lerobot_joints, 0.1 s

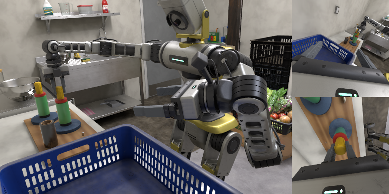R joints 98 54 -89 69 -88 99 107, 520 -390 207, 0 0 -100, -100 2 0, 31. L joints 24 40 28 106 -74 89 -32, 439 308 334, 51 -84 -16, -85 -53 5, 110. Torso joints 440. Base. Camera 709 745 522, -48 -82 -33, -85 52 -6
{"right_j1.pos": 98.2, "right_j2.pos": 53.5, "right_j3.pos": -89.0, "right_j4.pos": 69.2, "right_j5.pos": -88.0, "right_j6.pos": 98.7, "right_j7.pos": 107.2, "right_grip.pos": 28, "left_j1.pos": 24.4, "left_j2.pos": 39.9, "left_j3.pos": 27.6, "left_j4.pos": 105.7, "left_j5.pos": -74.5, "left_j6.pos": 88.8, "left_j7.pos": -32.5, "left_grip.pos": 100, "t1.pos": 439.9, "forward.pos": 0.0, "left.pos": 0.0, "turn_left.pos": 0.0}

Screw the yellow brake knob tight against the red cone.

{"right_j1.pos": 97.9, "right_j2.pos": 53.4, "right_j3.pos": -88.5, "right_j4.pos": 68.8, "right_j5.pos": -88.4, "right_j6.pos": 98.9, "right_j7.pos": 134.9, "right_grip.pos": 23, "left_j1.pos": 24.4, "left_j2.pos": 39.9, "left_j3.pos": 27.6, "left_j4.pos": 105.7, "left_j5.pos": -74.5, "left_j6.pos": 88.8, "left_j7.pos": -32.4, "left_grip.pos": 100, "t1.pos": 439.8, "forward.pos": 0.0, "left.pos": 0.0, "turn_left.pos": 0.0}
